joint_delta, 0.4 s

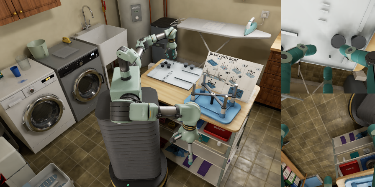R joints 3 134 -6 110 -75 89 74, 334 -455 1112, 0 0 -100, 0 100 0, 142, tips 0 -82 147, 71 41 147, -71 41 147. L joints 109 81 -99 68 -134 125 129, 382 668 986, 0 -1 -100, -99 -12 0, 48, tips 0 32 147, 28 -16 147, -27 -16 146. Torso joints 328. Base. Camera 188 -1056 1952, -6 78 -63, 100 1 -9

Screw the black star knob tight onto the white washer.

R499500500500500500500500 L399491506280589367460501t500500500i500500500m500500500 B500500500
